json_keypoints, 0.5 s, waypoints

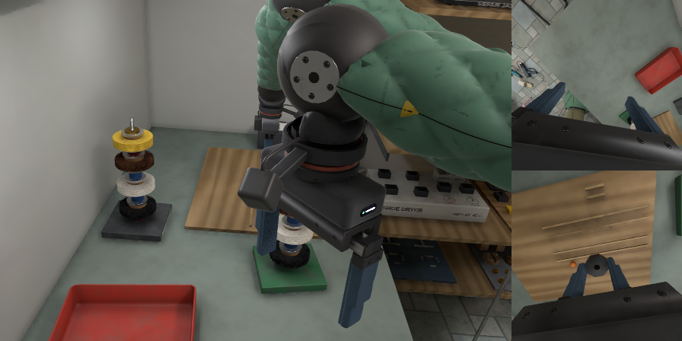R 283 -822 169, 0 0 -100, 61 79 0, 38. L 825 -124 475, 0 0 -100, 0 -100 0, 110. Base. Camera 1091 112 777, -56 -68 -48, -79 61 6
{"right": {"points": [283.3, -822.0, 288.9, 265.2, -845.1, 169.0, 300.7, -799.1, 168.9]}, "left": {"points": [825.6, -123.9, 595.0, 825.4, -188.6, 474.9, 825.2, -58.6, 475.1]}, "base": [0.0, 0.0, 0.000]}

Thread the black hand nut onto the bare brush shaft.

{"right": {"points": [380.0, -846.3, 368.7, 376.1, -855.6, 248.7, 383.9, -836.6, 248.7]}, "left": {"points": [825.8, -125.0, 594.7, 825.5, -189.6, 474.5, 825.4, -59.6, 475.0]}}
